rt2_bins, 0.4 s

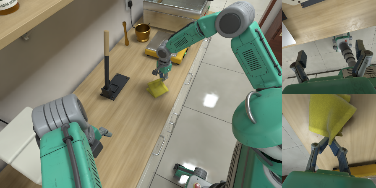R 535 -404 59, 0 0 -100, 90 -43 0, 3. L 495 188 349, 0 0 -100, 0 -100 0, 116. Base. Camera 291 241 828, 32 -50 -80, -87 -48 -4

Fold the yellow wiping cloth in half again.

0 128 129 133 128 128 129 255 128 128 128 128 128 128 0 128 128 128
